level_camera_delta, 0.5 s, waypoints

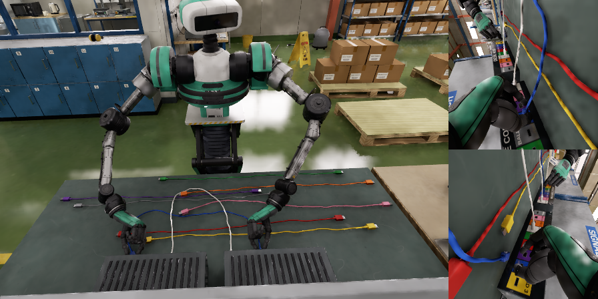R -334 754 467, 3 59 -80, 100 -1 3, 12, tips 15 27 124, 15 66 126, 6 43 74, -10 40 66, -21 39 59. L 96 757 479, 1 59 -81, 100 0 1, 6, tips 15 -32 125, 16 -62 126, 6 -43 74, -10 -40 66, -21 -39 60. Base. Camera 795, -2 59 81, 100 3 0

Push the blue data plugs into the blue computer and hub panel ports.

R500500500500500500499t500500501i501500500m500500500r500500500l500500500 L498501499500500500494t500491500i501509500m500500500r500500500l500500500 B500500500
